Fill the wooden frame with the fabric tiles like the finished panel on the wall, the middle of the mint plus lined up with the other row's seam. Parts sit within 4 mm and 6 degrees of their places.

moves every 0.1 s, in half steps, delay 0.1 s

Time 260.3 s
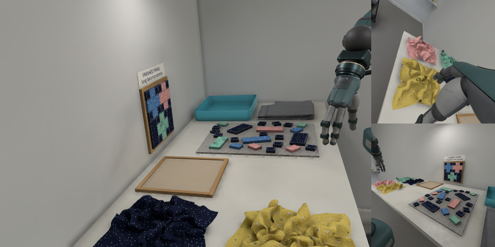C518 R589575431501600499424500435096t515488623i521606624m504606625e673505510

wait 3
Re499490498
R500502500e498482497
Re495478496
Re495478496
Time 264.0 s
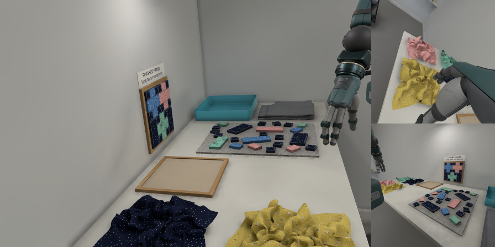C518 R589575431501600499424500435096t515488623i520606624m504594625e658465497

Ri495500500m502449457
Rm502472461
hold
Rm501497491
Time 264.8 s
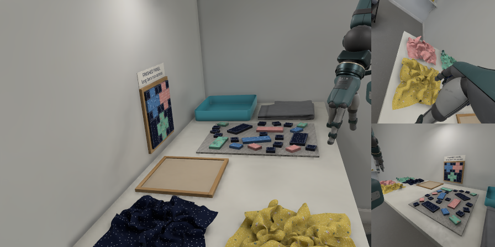C518 R589575431501600499424500435071t515488623i515605624m506543574e658465497

hold
R493500510500502500500t500511502i500483502
R483500523500506500500
R469502542500512500500t500513501i500486501
R458504557500516500500t500510500i500490500
R446506574500520500500t500509500i500490500
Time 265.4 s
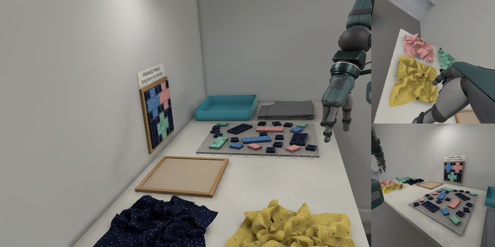C518 R584576437501600499420500440050t515501625i515588626m506543574e657465498

R437508586500522500500t500509500i500490500
R435508596501524502500t500509500i500496500
R437508599501524502500t500509500i500497500
R441508604501526502500t500498499i500497499
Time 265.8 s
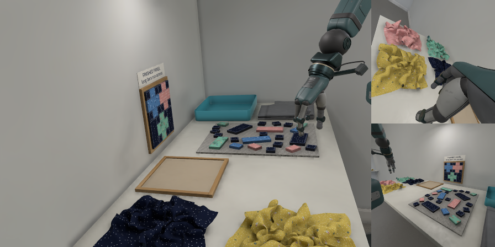C518 R572577454500600499412500453034t515512625i515578626m506543574e653465502

R445508605500526500500t500501499i500492499m500500499
R449506607502524499500t500503500i500499500m500501500
R454506611503524500500t500505500
R460508612501524502500i500499500
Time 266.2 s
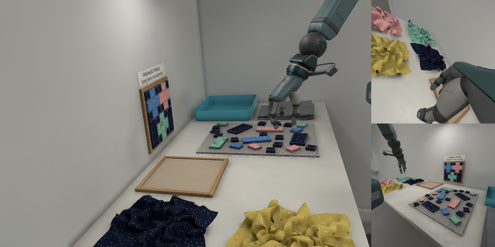C518 R562579474501600500405501470029t515515624i515574625m506544574e649466507

R465508612501524502500t500502500i500501500
R472508615501524502500
R476506617501524502500
R482506617500524500500
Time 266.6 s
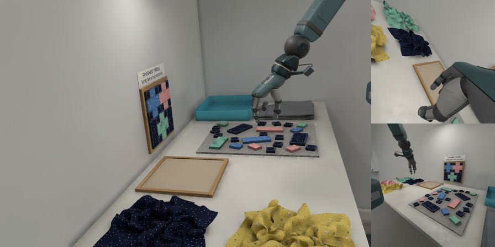C518 R555581497500600500401500487027t516517624i515575625m506544574e646467513

R485508618502524499500
R490508619502524499500
R497508618501524502500
R503506619501524502500
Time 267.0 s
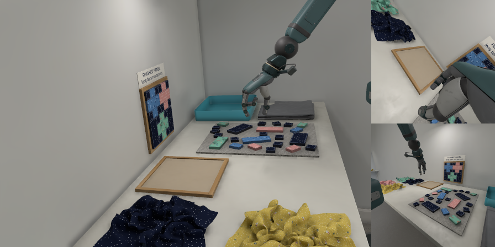C518 R552582520501600500400501505027t516517624i515576625m506544574e644468520

R507506618501524502500
R513508619502524499500
R519508617502524499500
R525508615500524500500
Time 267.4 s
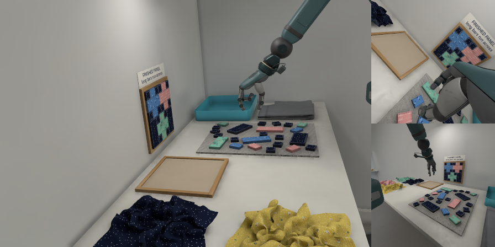C518 R554584543501600501402500522027t516517624i515576625m506544574e643468527

R529508614501524502500
R535508614502524499500
R538506612502524499500
R543506608502524499500
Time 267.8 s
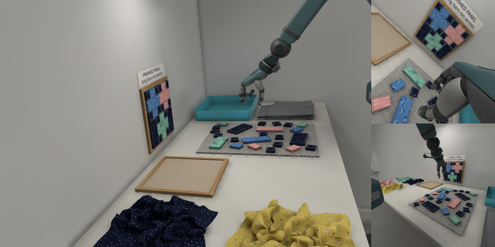C518 R560585565501600501408501539027t516517624i515576625m506544574e644469534

R549508606503524500500
R553508605503524500500
R556508603502524499500
R558506599502522499500
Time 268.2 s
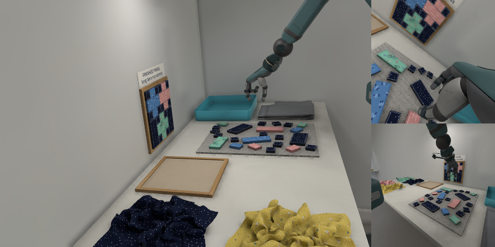C518 R570587586501600501416500554027t516517624i515576625m506544574e646470541

R557506590502522499500
R549506576500518500500
R540506562500514500500
R531502547502510499500
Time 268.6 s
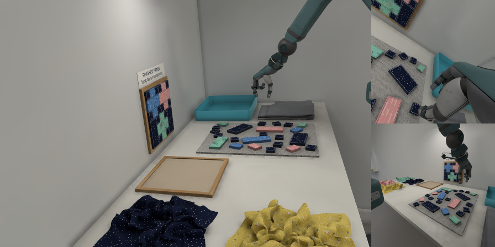C518 R580588603501600501424501565027t516517624i515576625m506544574e648471547

R522500531503506500500
R512500516
R505502506500502500500
hold
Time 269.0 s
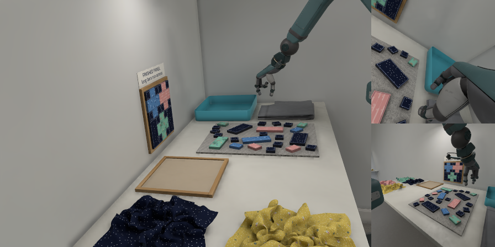C518 R583589609501600502427500568027t516517624i515576625m506544574e649472548

hold
hold
B500500505
B500500514
B500500526
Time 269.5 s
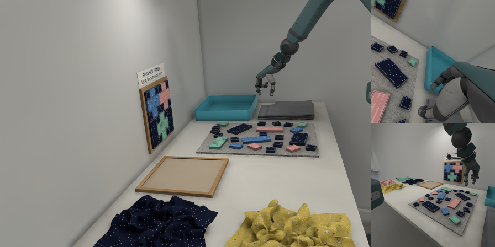C518 R583589608501600501427500568027t516517624i515576625m506544574e649472548

R499498498 B500500536
B500500545
R499500498 B500500554
B500500562
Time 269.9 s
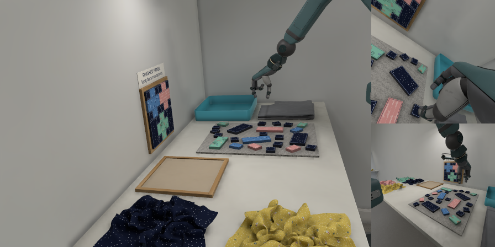C518 R573589595501600501420500560027t516517624i515576625m506544574e645472542

B500500569
B500500574
B500500579
R499500498 B500500582
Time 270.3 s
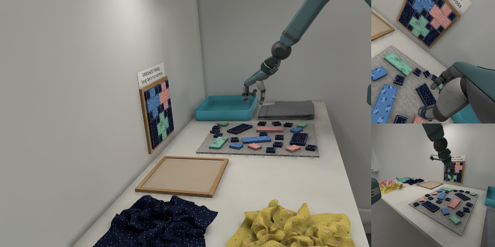C518 R561589569501600501409500542027t516517624i515576625m506544574e642472531

B500500584
B500500584
B500500584
B500500582
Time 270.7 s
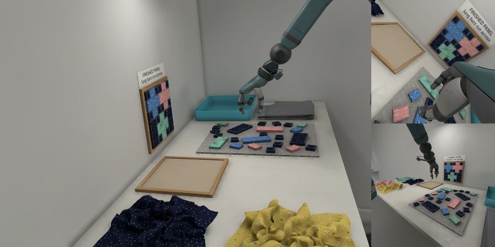C518 R552589534500600502402500519027t516517624i515576625m506544574e640472517

B500500577
B500500572
B500500567
B500500559
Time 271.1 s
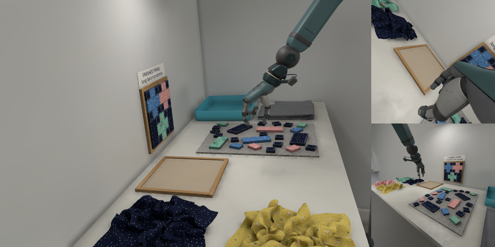C518 R552589503500600502400500497027t516517624i515576625m506544574e642472505

R500500500 B500500551
B500500542
R500500502 B500500533
B500500522
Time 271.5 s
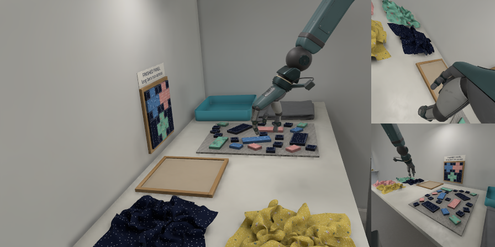C518 R556589483500600502401500483027t516517624i515576625m506544574e644472498

B500500511
R499500502 B504500503
B513500500
B527500499
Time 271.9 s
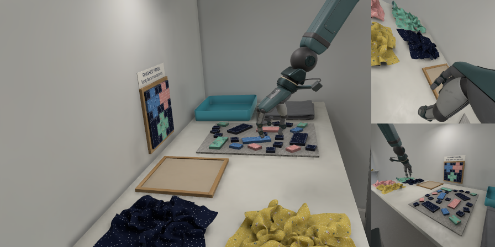C518 R557589478500600502402500481027t516517624i515576625m506544574e643472496

B540500499
B551500499
R499500498 B559500500
B564500500
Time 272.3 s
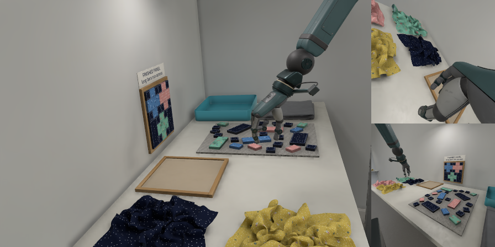C518 R548589463500600502402500481027t516517624i515576625m506544574e634472479

B566500500
B565500500
B561500500
B554500500
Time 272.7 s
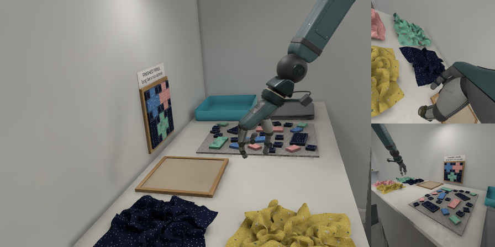C518 R535589439500600502402500481027t516517624i515576625m506544574e620472456

B545500500
B533500500
B519500500
B507500499
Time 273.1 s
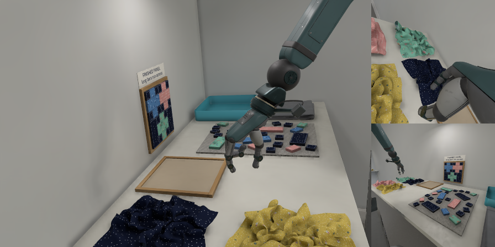C518 R526589424500600502402500481027t516517624i515576625m506544574e613472443

B500500493
B499500484
B500500473
R500500500 B500500463
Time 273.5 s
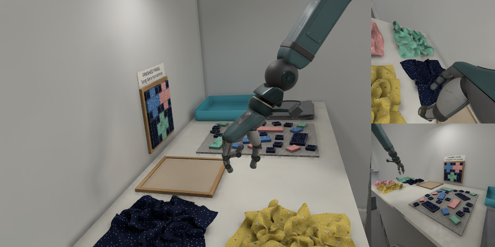C518 R525589428500600502401500483027t516517624i515576625m506544574e612472445

R499500502 B500500453
B500500445
B500500438
B500500432
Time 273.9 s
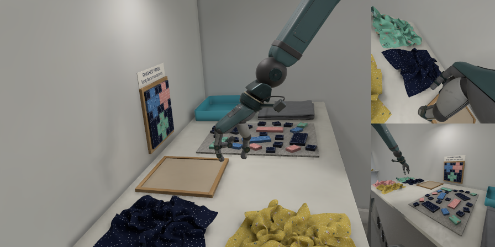C518 R521589448500600502400500497027t516517624i515576625m506544574e610472453

R500500502 B500500426
B500500421
B500500418
B500500416
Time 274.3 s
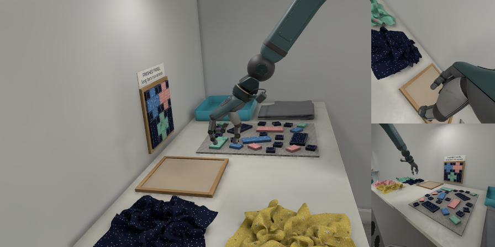C518 R521589480500600502402500519027t516517624i515576625m506544574e609472466

B500500415
B500500415
B500500416
B500500418
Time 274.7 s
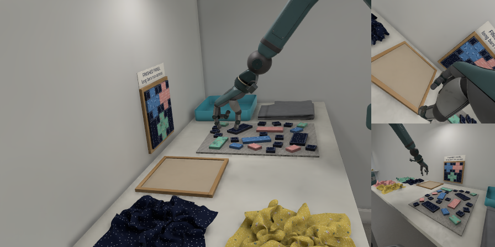C518 R529589514501600502409500542027t516517624i515576625m506544574e611472479

B500500423
B500500429
B500500435
B500500442
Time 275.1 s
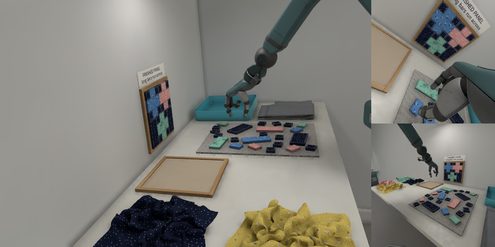C518 R544589542501600501421500561027t516517624i515576625m506544574e616472490

B500500450
B500500459
R500500497 B500500468
B500500478
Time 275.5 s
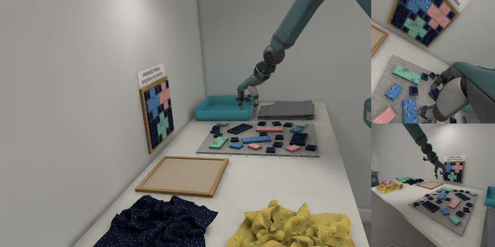C518 R556589558501600501430500571027t516517624i515576625m506544574e619472496

B500500488
R499500498
hold
R500500500
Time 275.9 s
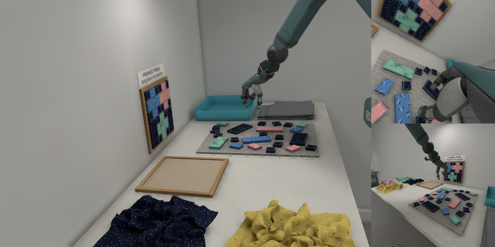C518 R559589561501600501432500573027t516517624i515576625m506544574e620472497

hold
hold
R506504495502498499500
R514510488503494497500
R524518479506490495500
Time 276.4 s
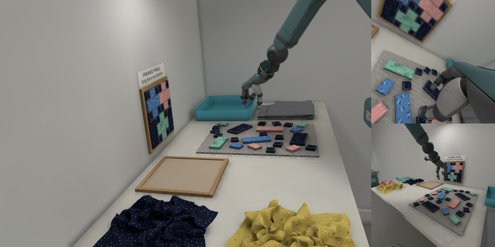C518 R559589560502600502431500573027t516517624i515576625m506544574e620472496

R535526470509484492500
R547536456512480489500
R556544448514476488500
R557546447515476487500
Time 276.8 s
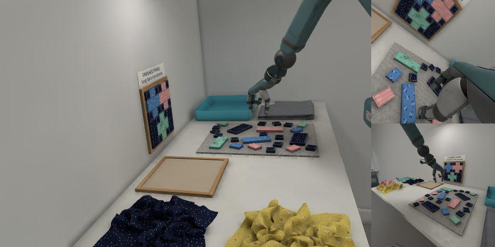C518 R567595553507599510423499564027t516517624i515576625m506544574e622470495

R556542451514478488500
R547536459513482491500
R536528465510486494500
R524520476506490495500
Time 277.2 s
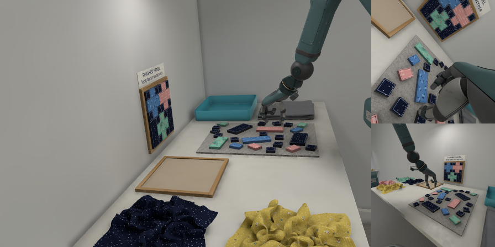C518 R578603544512597521414499552027t516517624i515576625m506544574e621471496

R517514485505494496500
R508506493
R503502497
R500500500500500500500
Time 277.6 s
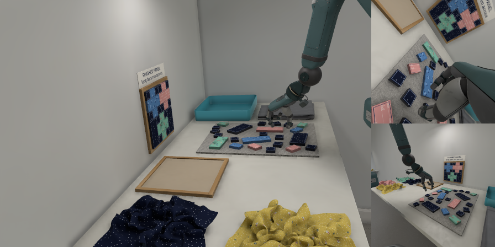C518 R581606542513596524412500548027t516517624i515576625m506544574e621471496

R500500500
R498500501
R498508501
R497518503
R495536504502498499500
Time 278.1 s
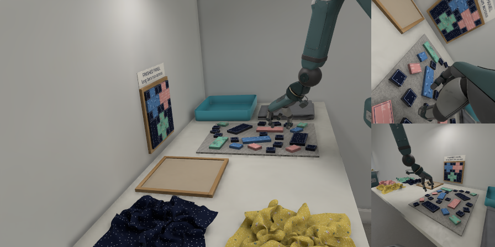C518 R581608542513596524412500548027t516517624i515576625m506544574e619472498

R494550505
R492556507
R492554507
R495548504
